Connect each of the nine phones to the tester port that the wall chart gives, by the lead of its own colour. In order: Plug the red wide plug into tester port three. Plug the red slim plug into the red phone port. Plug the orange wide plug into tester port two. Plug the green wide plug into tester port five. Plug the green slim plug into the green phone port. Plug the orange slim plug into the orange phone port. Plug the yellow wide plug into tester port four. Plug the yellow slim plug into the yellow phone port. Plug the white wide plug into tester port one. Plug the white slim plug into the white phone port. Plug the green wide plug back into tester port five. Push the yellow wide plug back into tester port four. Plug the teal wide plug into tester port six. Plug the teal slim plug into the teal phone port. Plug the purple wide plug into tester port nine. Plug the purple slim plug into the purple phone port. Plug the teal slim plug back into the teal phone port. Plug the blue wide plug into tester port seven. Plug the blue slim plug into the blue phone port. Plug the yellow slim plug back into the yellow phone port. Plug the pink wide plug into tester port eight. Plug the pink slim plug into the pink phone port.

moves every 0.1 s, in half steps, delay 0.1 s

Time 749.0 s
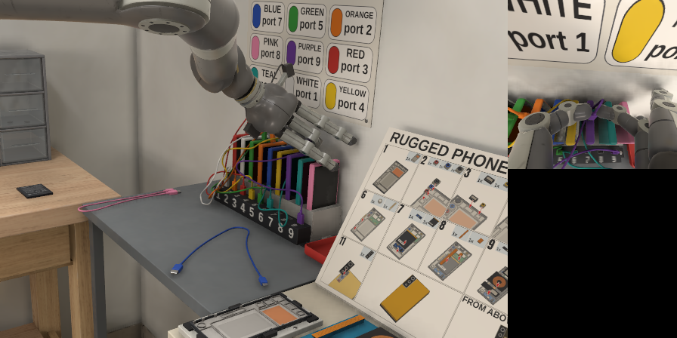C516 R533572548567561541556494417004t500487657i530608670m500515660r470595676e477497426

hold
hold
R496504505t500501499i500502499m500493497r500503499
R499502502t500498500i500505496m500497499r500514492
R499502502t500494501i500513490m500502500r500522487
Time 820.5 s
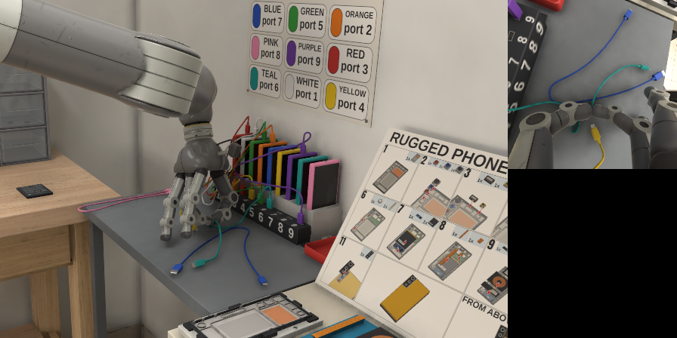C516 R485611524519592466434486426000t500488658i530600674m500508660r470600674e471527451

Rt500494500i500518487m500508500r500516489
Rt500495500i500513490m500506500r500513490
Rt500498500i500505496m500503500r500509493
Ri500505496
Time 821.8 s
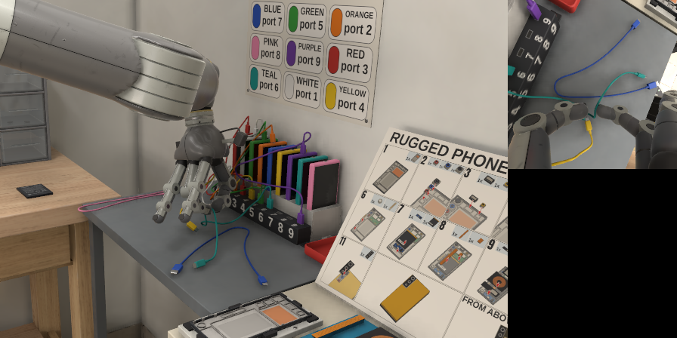C516 R485603523516595475449487415012t500481658i530620661m500516660r470623658e472526442

R500464460510460525500e496516428
R501466456509458526500e492518433
R501472453508458528500i500503497e490516441
R500482450504460530500e491512455
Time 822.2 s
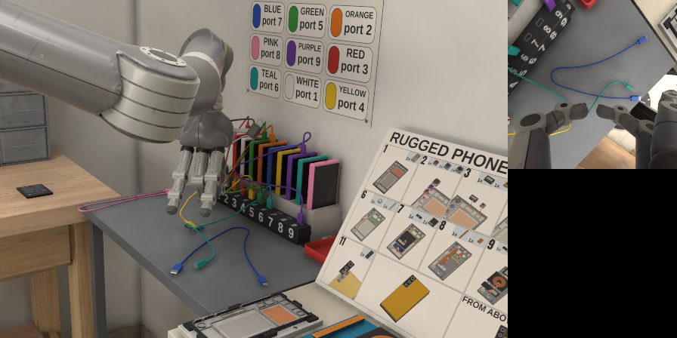C516 R485595515504599487480488403012t500481658i530619662m500516660r470623658e472530426

R502492449501460530500i500503497e492510467
R500502450498458530500i500507494e494506476
R500512450494458529500i500507494e500494487
R501520453492458528500i500507493e507480495
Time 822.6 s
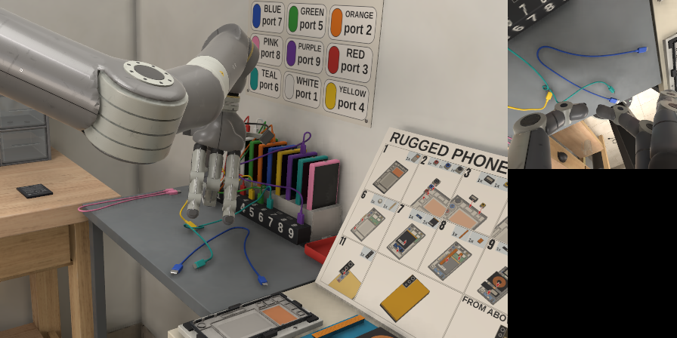C516 R484592503486598487515489402012t500481658i530618663m500516660r470623658e469533417

R500530457491458526500i500503497
R500536463488460526500e509484521
R499540470489462525500e514476530
R501540477490466521500e513476535
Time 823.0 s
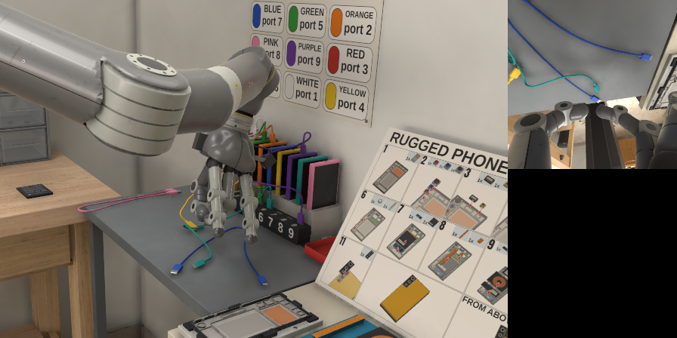C516 R484599493472593474548490413012t500481658i530625657m500516660r470623658e471530418

R500540487490474515500
R501536496492484509500
R499522502496492505500
R500506500
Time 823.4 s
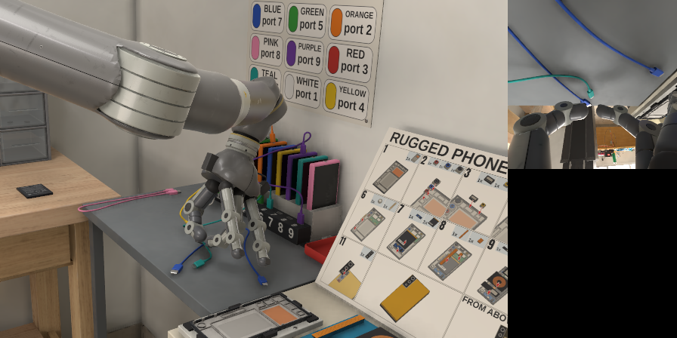C516 R484607490467586461566491425012t500481658i530625656m500516660r470623658e472528426

hold
hold
hold
hold
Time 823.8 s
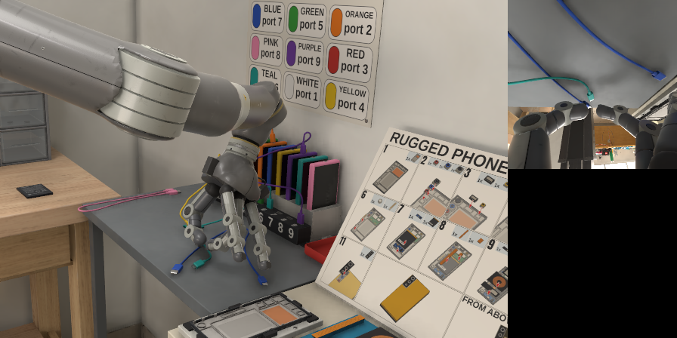C516 R484608490467586461567491426012t500481658i530625656m500516660r470623658e472529427

hold
hold
hold
hold
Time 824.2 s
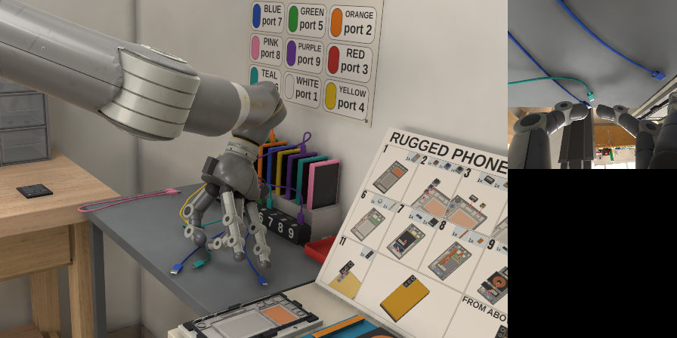C516 R484608490468586461567491426012t500481658i530625656m500516660r470623658e472529427

hold
hold
hold
hold
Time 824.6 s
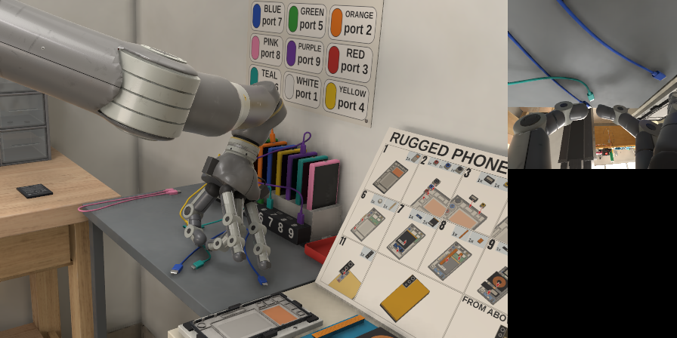C516 R484608490468586461567491426012t500481658i530625656m500516660r470623658e472529427

hold
hold
hold
hold
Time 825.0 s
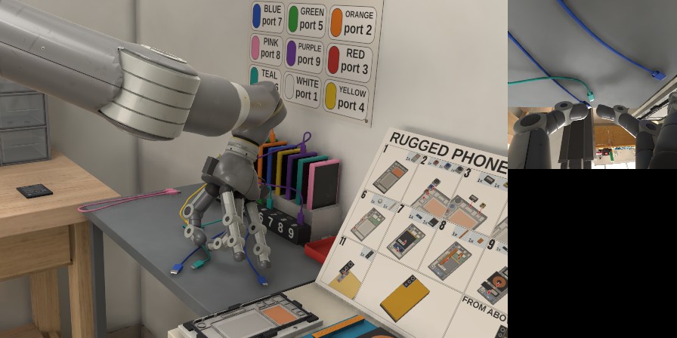C516 R484608490468586461567491426012t500481658i530625656m500516660r470623658e472529427

hold
hold
hold
R497506500498492496500e503492505
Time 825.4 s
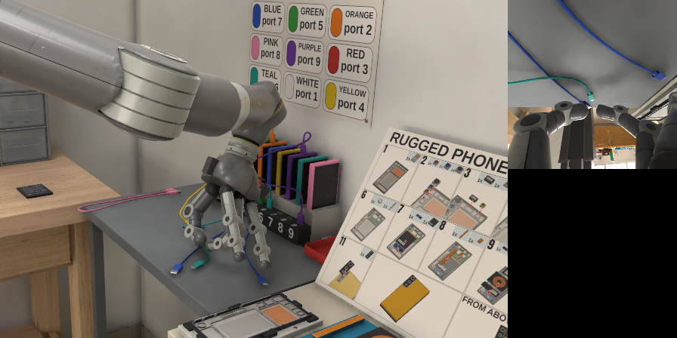C516 R484608490468586461567491426012t500481658i530625656m500516660r470623658e472529427

R494512500495482490500
R494514500494476489500
R493516499492474488500
R494516500494480489500
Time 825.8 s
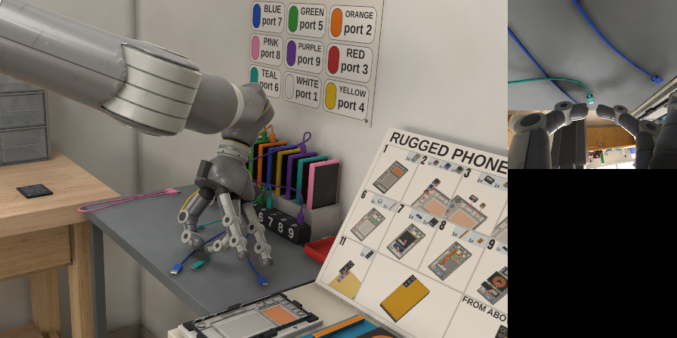C516 R483610490477586455574485435012t500481658i530625656m500516660r470623658e472528429

R497514500497486495500
R498516499
R498518499498498499500
hold
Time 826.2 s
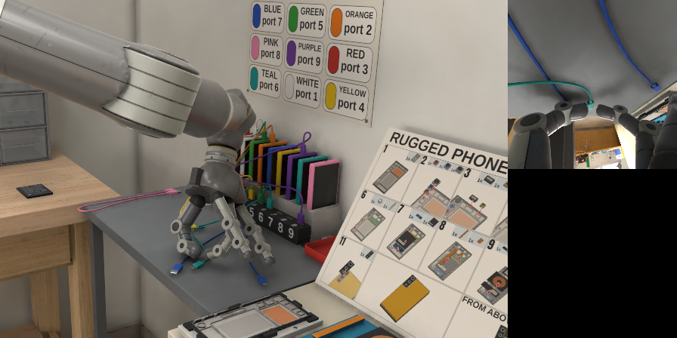C516 R483614489487586450580480444012t500481658i530625656m500516660r470623658e472529431

R500504500
R500502500
hold
R500502500t500504501m500496501
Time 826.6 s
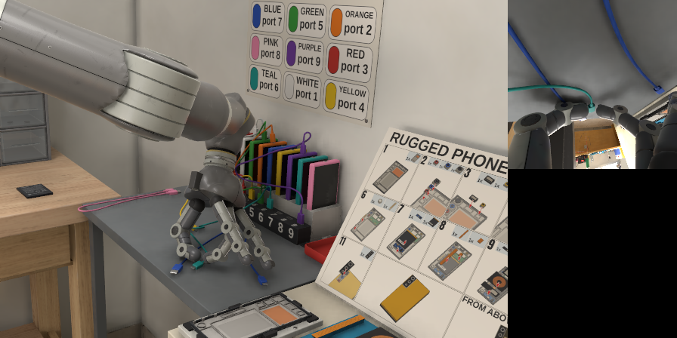C516 R483615489487585450580479444011t500482657i530625656m500516660r470623658e472530431

hold
R501504498t500505500m500495500
Rt500504500m500494500
Rt500502498i500499501m500495497r500501499
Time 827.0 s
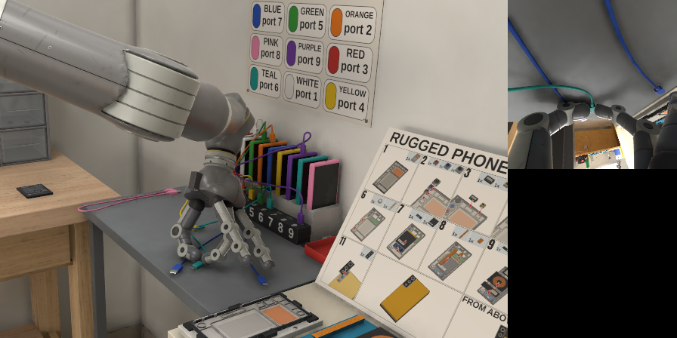C516 R483615490487585450580479444005t500485658i530625656m500513661r470623658e472530431

Rt500506496i500494505m500488493r500498502
R501500498t500511493i500493506m500482488r500494505
R501490498t500512493i500492506m500481488r500491507
R501478498i500492506r500491507
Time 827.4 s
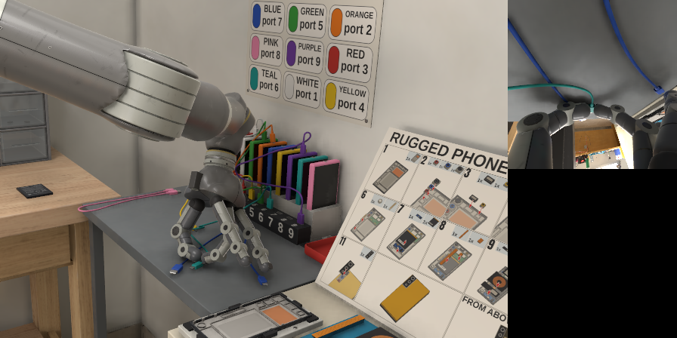C516 R483615489487585450580479444004t500484658i530620661m500512661r470619662e472530431

R500472500i500492506r500494504
R499474502i500492505r500497502
R500484500i500492505
Ri500492505
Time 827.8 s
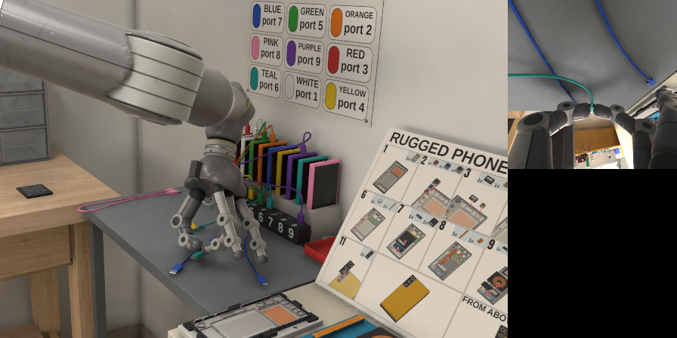C516 R483609489488585450580479444004t500484658i530609668m500512661r470606672e473525431

Ri500492505r500502498
Ri500492505
R500494500i500492504
R502472501505500497500e503490481
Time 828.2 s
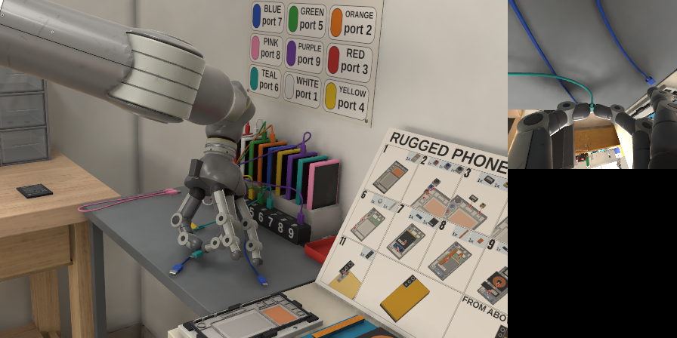C516 R483609489487585449580479444004t500484658i530600674m500512661r470603674e473524431

R503448503511502494500e504478464
R509436508519502487500i500498501e504476456
R517436517526502482500e499484449
R520438523528502482500e495496448
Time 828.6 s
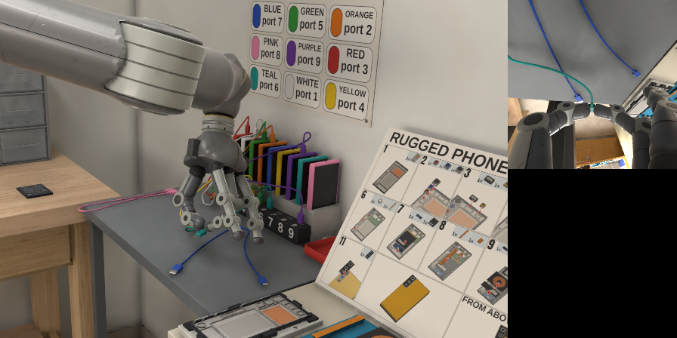C516 R485598491494591460578479441004t500484658i530596676m500512661r470602674e474520424

R524438524528502482500e494498455
R524440524528504479500e491506458
R523440525528504479500e488514458
R523442525530502481500e487518465
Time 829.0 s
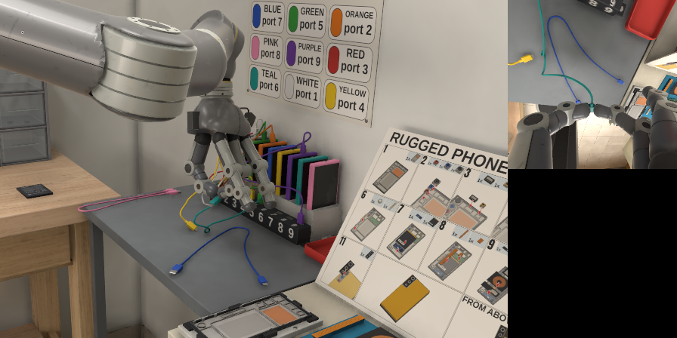C516 R490584497508598481574481435004t500484659i530595676m500512661r470602674e473520414

R526444528530502481500e486524470
R528446529528502479500e486530480
R531448532528502477500e485536484
R531450535526502475500e484540491
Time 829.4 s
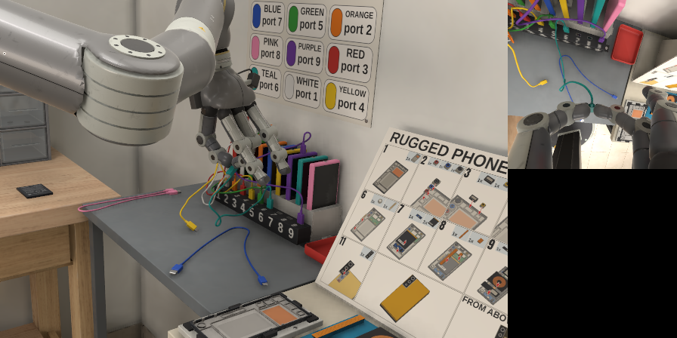C516 R497571504523597502570485430004t500484659i530595676m500512661r470602674e470525407

R531454535526502475500e484540494
R534458537528502477500e489520491
R537462540528504477500e496500483
R539468544528502474500e495502485
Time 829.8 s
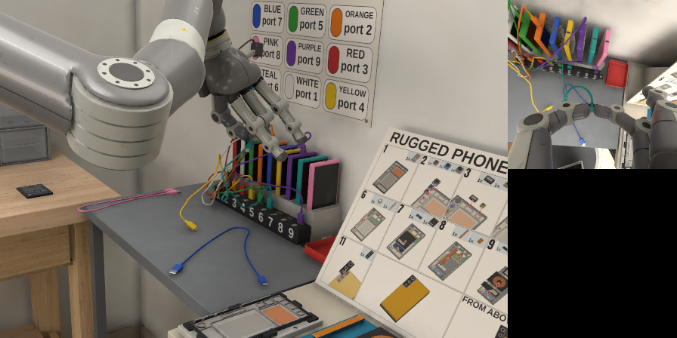C516 R505561513540589521566488426004t500484659i530595676m500512661r470602674e467531405

R540476545526502472500e494508489
R542482546526502472500e492512491
R542490549528502474500e494512492
R545504552528502474500e493518496
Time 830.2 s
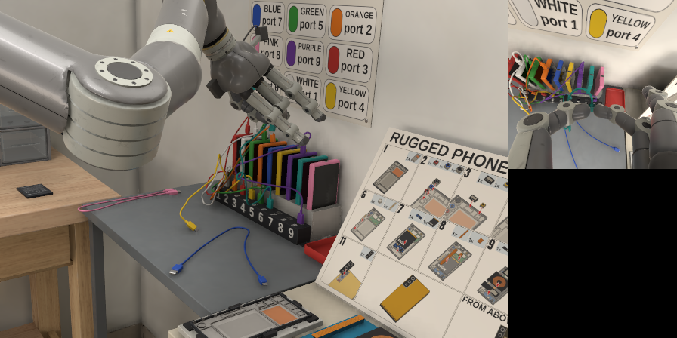C516 R514555523557574536562490422004t500484659i530595676m500512661r470602674e467531404

R547516553526502472500e493518502
R544522551522502474500e496514507
R539526544520500477500e499506507
R534524534515500486500e508488509
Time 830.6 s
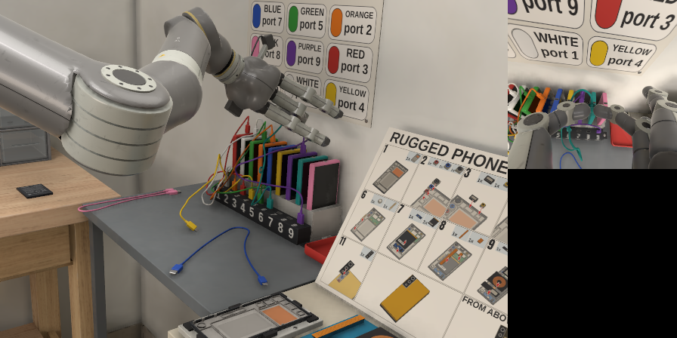C516 R525558535570555546559492420004t500484659i530595676m500512661r470602674e467533405

R530522526e510488516
R529520522e506500521
R524520518
R514512512
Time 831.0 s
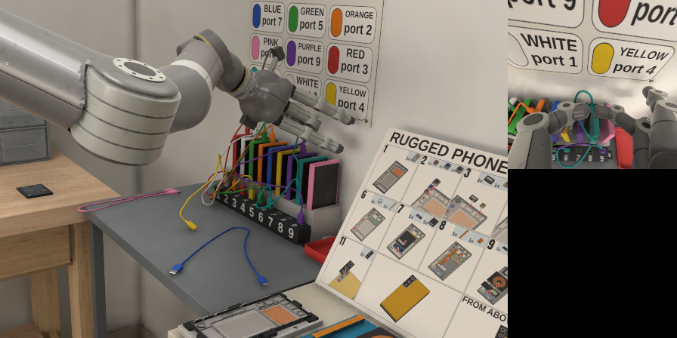C516 R532562541572550548559494419004t500484659i530595676m500512661r470602674e468531409

hold
hold
hold
R501506493
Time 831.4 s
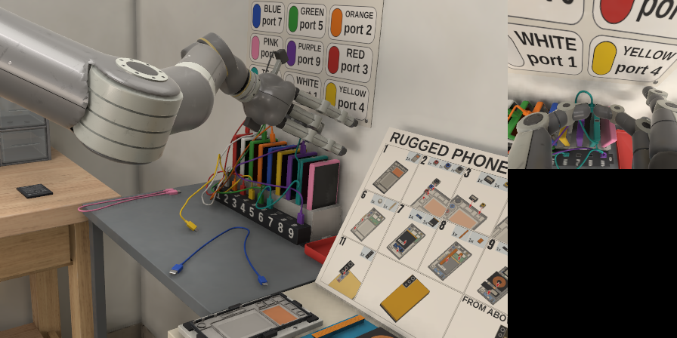C516 R533563542572550548559493419004t500484659i530595676m500512661r470602674e469531411

R503512487500502500500
R505512485500504500500
R505512485500504500500
R503514487502504501500
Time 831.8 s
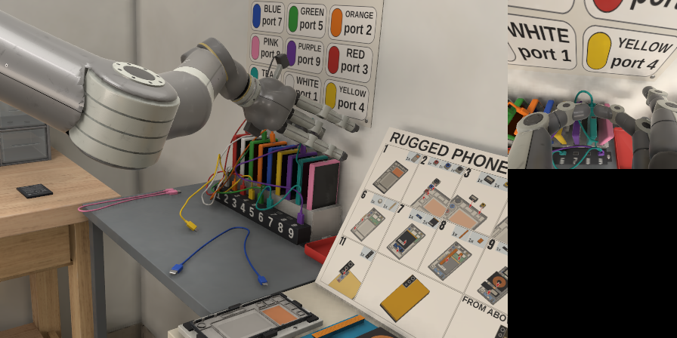C516 R534565539573550547557493418004t500484659i530595676m500512661r470602674e468532409

R502516491502504501500
R501516496
R500516500500502500500e503494503
hold
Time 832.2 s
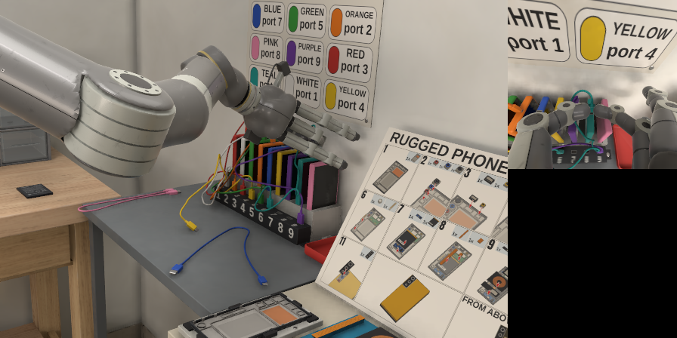C516 R534569537573550546555494417004t500484659i530595676m500512661r470602674e467534408

hold
hold
R500502500
R500506500
R502506501
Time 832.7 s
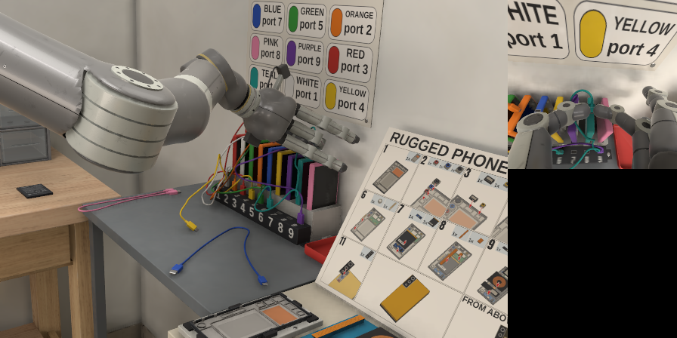C516 R534570537574550545555494417004t500484659i530595676m500512661r470602674e467533409

R502506501
R502506501
R502504501
R502504501
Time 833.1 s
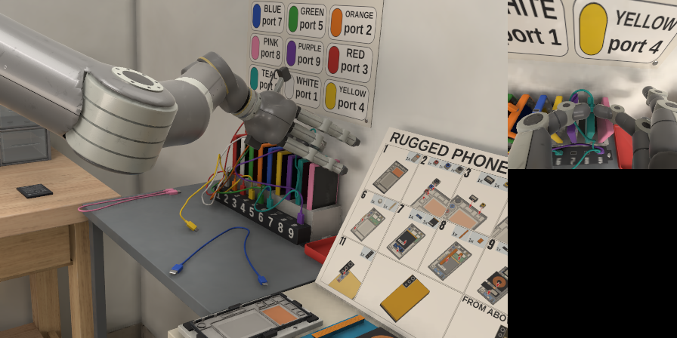C516 R535571538574550545555494417004t500484659i530595676m500512661r470602674e467534409

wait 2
Rt500514491m500478486
R500504500t500516490m500475483
R500506500t500517489
R502508501m500474482
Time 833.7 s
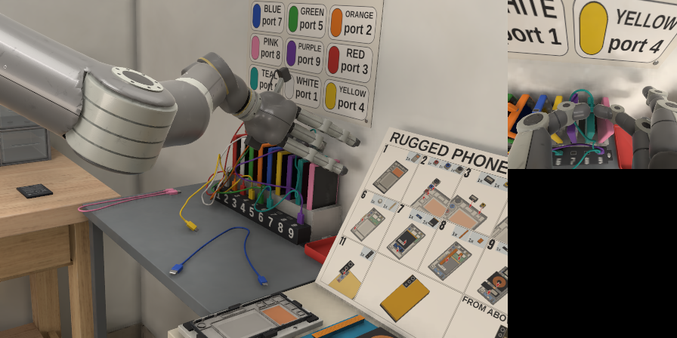C516 R535571538574550545555494417004t500484659i530595676m500512661r470602674e467534409

R502508501
R502510501
R502514501
hold
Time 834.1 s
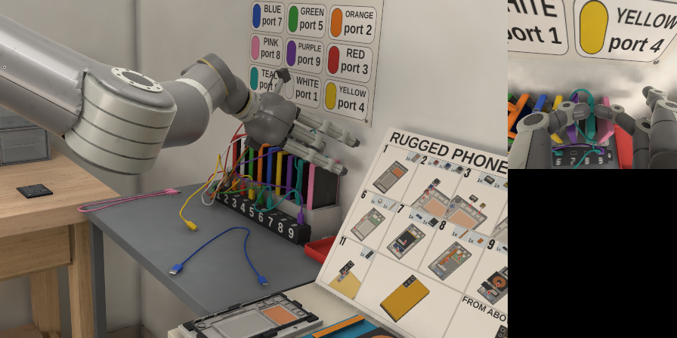C516 R535571538574550545555494417004t500484659i530595676m500512661r470602674e467534409

R503516500
R503516500e504490501
Re506486502
hold
